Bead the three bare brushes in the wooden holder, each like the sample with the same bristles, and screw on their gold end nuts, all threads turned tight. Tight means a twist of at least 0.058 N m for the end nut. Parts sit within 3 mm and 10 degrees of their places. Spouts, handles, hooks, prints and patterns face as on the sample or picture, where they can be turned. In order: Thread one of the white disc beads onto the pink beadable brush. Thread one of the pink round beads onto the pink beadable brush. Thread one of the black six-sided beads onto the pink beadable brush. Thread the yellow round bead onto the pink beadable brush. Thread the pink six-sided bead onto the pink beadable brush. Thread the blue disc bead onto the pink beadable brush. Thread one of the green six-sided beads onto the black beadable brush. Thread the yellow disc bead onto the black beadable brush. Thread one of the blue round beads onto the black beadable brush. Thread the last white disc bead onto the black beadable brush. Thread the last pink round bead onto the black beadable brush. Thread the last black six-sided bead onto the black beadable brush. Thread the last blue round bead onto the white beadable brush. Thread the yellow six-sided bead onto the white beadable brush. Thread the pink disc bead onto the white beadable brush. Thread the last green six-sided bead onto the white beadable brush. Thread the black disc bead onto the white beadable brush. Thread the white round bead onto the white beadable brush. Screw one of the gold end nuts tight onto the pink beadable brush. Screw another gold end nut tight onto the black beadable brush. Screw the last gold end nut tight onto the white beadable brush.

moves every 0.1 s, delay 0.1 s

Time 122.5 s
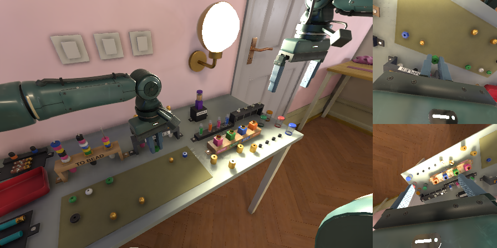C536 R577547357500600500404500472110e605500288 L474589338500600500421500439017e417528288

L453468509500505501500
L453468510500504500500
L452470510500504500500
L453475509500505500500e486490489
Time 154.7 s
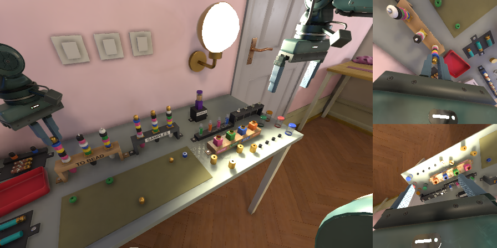C536 R577547357500600500404500472110e605500288 L407575332500600500449500414016e382523261

L500502501500558501500e500503501
L500502500500559501500
L501502500500559500500
L500502500500559500500e499504500
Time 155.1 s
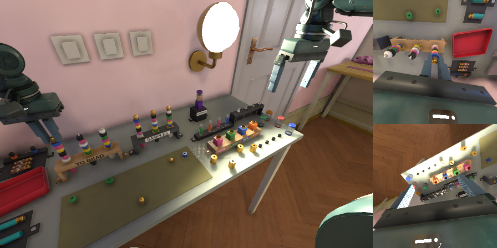C536 R577547357500600500404500472110e604500288 L407575332500600500402500480016e381525261

L500502500500558500500
L500502500500558501500
L500502501500559501500e500503501
L500502501500559500500
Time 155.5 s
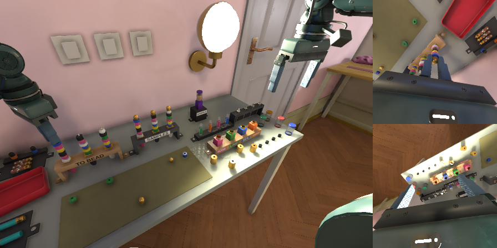C536 R577547357500600500404500472110e605500288 L407575332500600500419500559016e381527262

L500502500500559500500
L500502500501558500500e499503500
L500502500501558501500
L501502500501559501500
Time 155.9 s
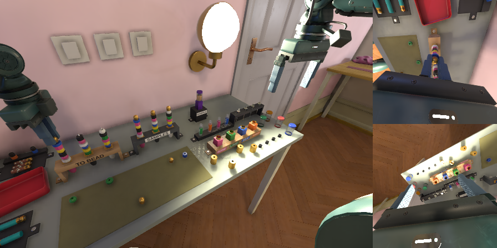C536 R577547357500600500404500472110e605500288 L407575332500600500489500599016e381528262

L501502501500559500500e500503500
L500502501500559500500
L500502501500558500500
L500502500501559500500e499503500
